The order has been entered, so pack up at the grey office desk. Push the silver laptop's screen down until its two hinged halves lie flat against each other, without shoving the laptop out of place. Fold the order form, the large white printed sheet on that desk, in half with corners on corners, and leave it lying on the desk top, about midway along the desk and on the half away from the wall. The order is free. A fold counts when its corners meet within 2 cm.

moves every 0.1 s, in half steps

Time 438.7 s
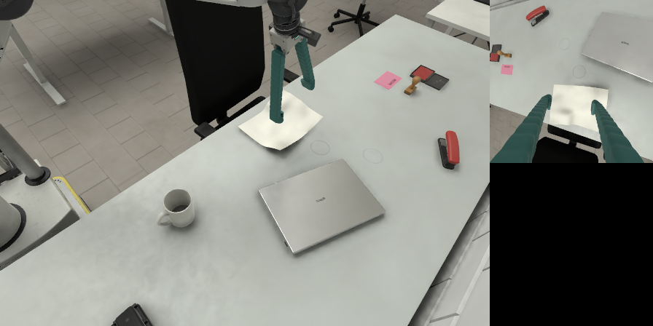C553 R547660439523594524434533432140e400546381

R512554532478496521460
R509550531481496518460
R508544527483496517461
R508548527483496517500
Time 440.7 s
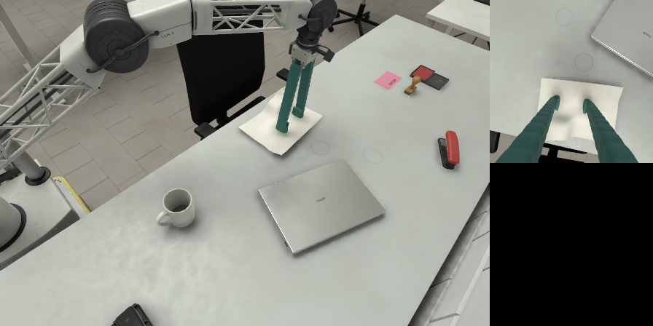C553 R551693450500600500439500421084e430586404

R503500503500460500500
R503502503500458500500
R503502503500458500500
R505502502500460500500
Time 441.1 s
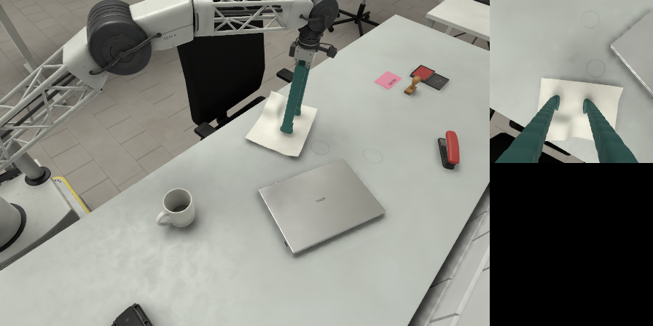C553 R552693450500600501461500408084e431588405

R505502502500460500500
R505500502500460500500
R503502503500460500500
R503502503500460500500
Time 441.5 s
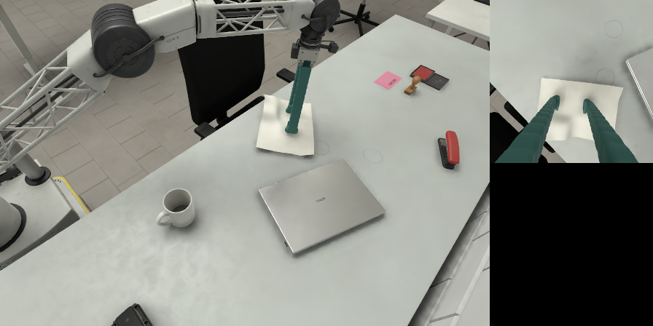C553 R553693451500600500492500400084e433590405

R503502503500458500500
R503502503500458500500
R503502503500460500500
R505502502500460500500
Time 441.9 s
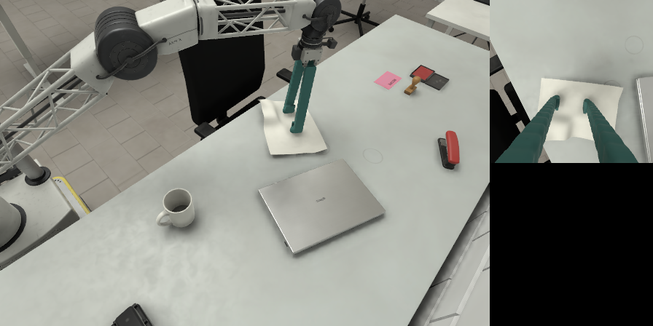C553 R554693452500600500518500402084e434592406

R505500502500460500500
R503500503500460500500
R503502503500460500500
R503502503500460500500
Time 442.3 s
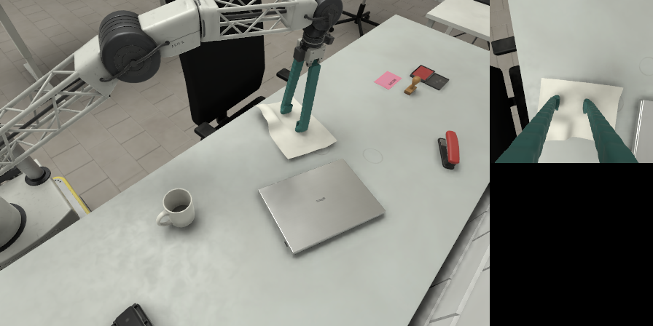C553 R555693452500600500548500412084e435595407

R503500503500460500500
R503502503500460500500
R505502502500460500500
R505502502500460500500
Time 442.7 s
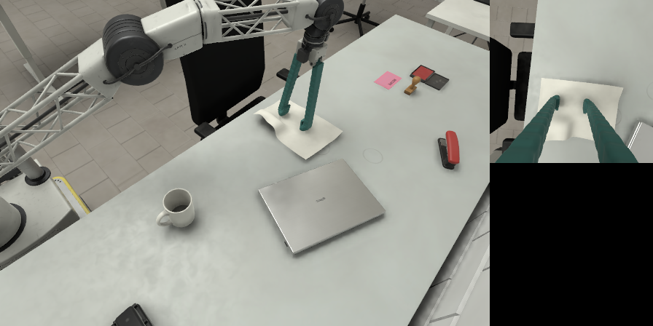C553 R556693453499600500571500430084e436597407

R503500503500460500500
R503500503502460499500
R503502501502458499500
R503502501500460500500
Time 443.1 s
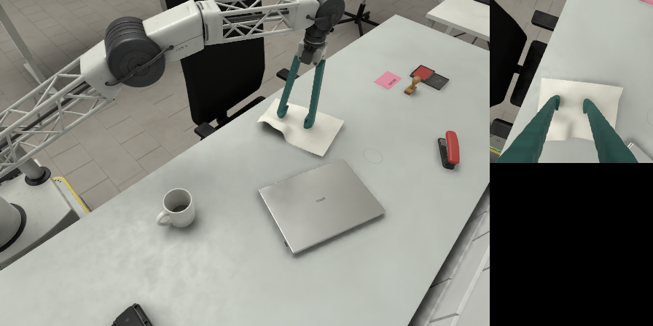C553 R557693453500600501589501454084e437598407

R503502503500460500500
R505502502500460500500
R505502502500460500500
R503502503500460500500
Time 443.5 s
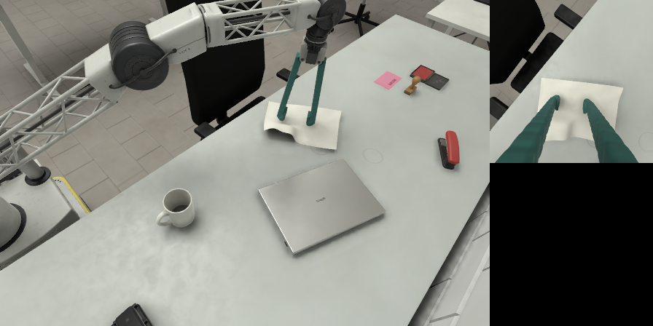C553 R558693454500600500598500481083e438601408

R503500503500460500500
R503500503500460500500
R503502503500460500500
R503502503502462499500
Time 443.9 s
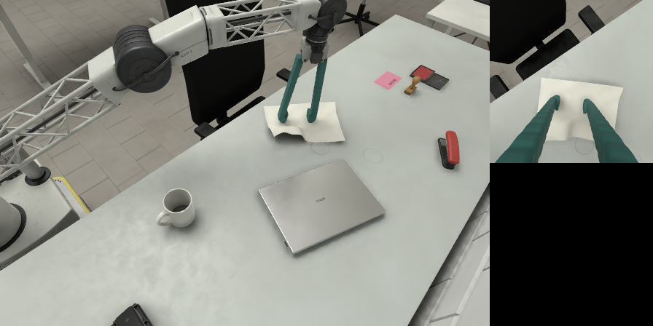C553 R558693454500600500600500510083e439604409

R503500503502476499500
hold
hold
hold
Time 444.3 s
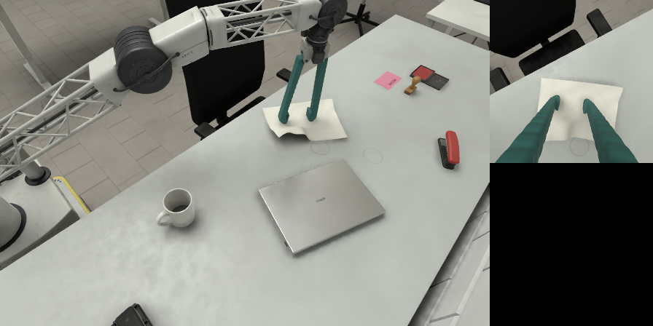C553 R559693455500600501599500517084e440605409

hold
R500478500
R499454498
R497436497499500498500
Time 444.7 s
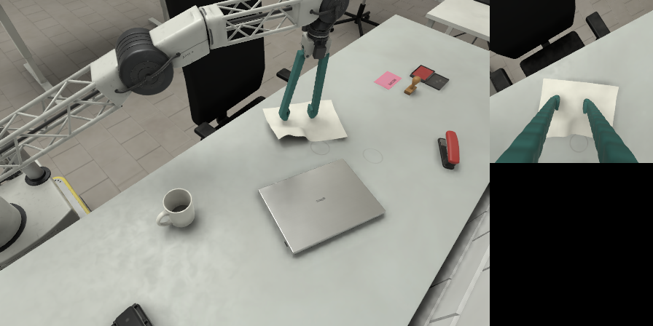C553 R559687455500600501599500517084e440606409

R497438497499500498486
R495454498501500496500
R491476493501500496500
R483476489502500493500
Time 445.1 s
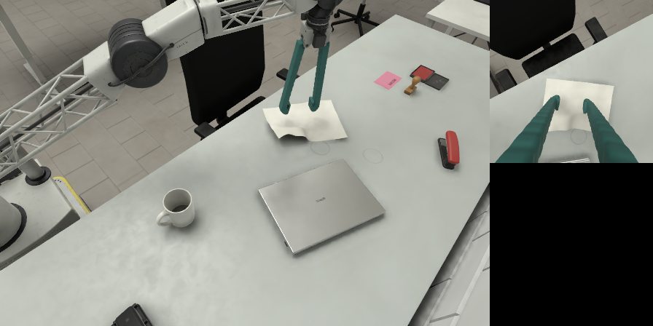C553 R558679454502600501599498517084e437600408

R487480488501500491500
R488480491503500490500
R488486491503500490500
R482480485502500487500
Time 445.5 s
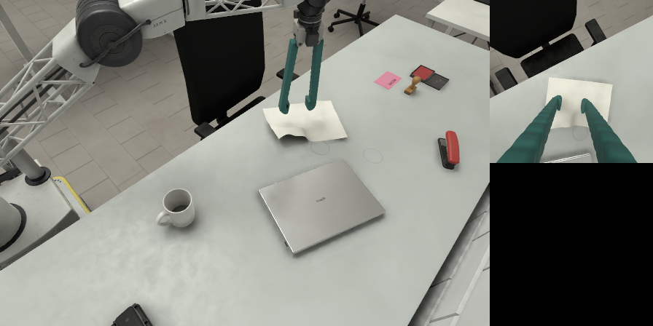C553 R555676452508600502598491516070e428582404

R477484483503500484500
R473488480504500482500
R473488480504500482500
R469486479503500480500
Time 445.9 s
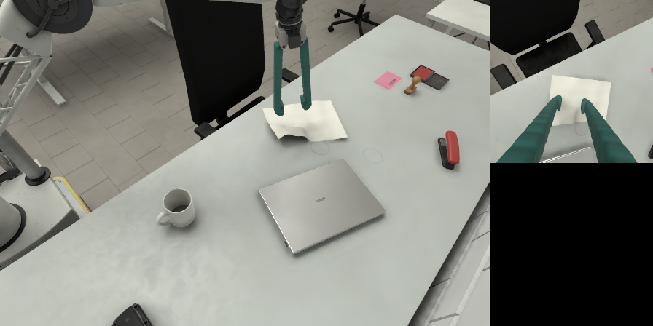C553 R550674448521598504596479516070e411560398

R468486476503500478500
R464482471504500477500
R459482470504500475500
R456482467505500473500
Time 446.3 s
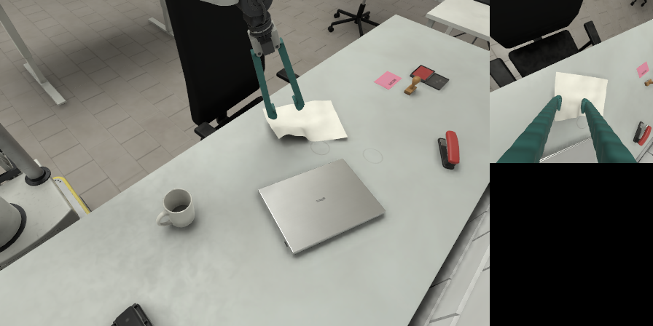C553 R542671442538592507591462515070e390541391

R454480468505500473500
R457484465505500473500
R462486471503500478500
R471488479503500484500
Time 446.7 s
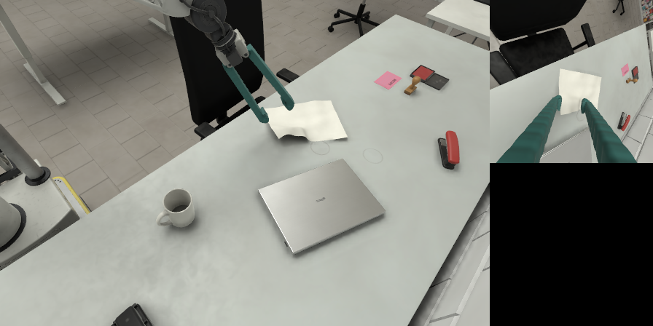C553 R534668436553584510583446514070e369526383

R483494489501500491500
R493498494
hold
hold
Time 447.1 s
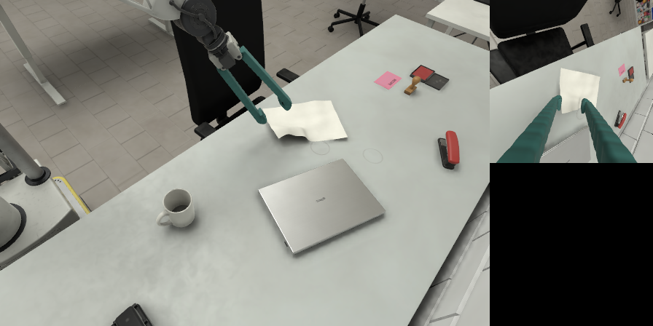C553 R532667435557582510580442514070e365524381

hold
R502506495500504494486
R501512497502506489500
R499514498502506487500
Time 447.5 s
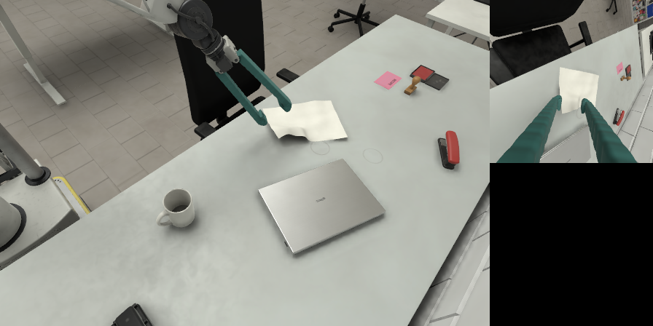C553 R532669434561579509578438511069e364524382

R499512498502506487500
R501512497500506487500
R500512500500504489500
R500512500500504489500
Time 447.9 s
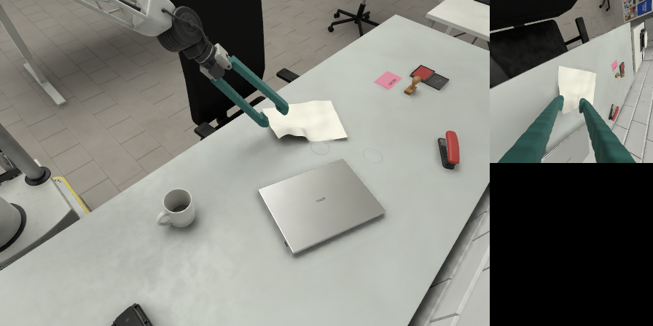C553 R532672434567574508573433509056e363523383

R499510498502504489500
R498510501502504489500
R499510498501504491500
R499510498501504491500
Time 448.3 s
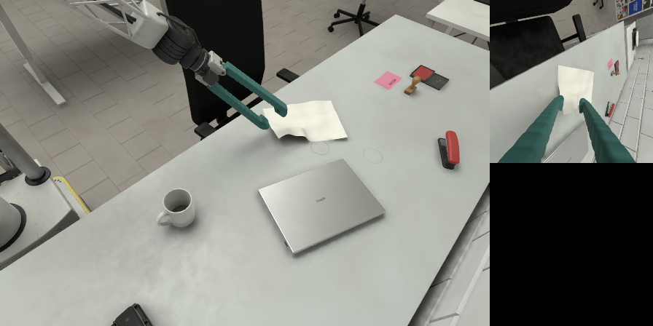C553 R532674434573568506568427506056e363524385

R500508500501502491500
R500510500500502489500
R500510500500502489500
R497512499502500487500
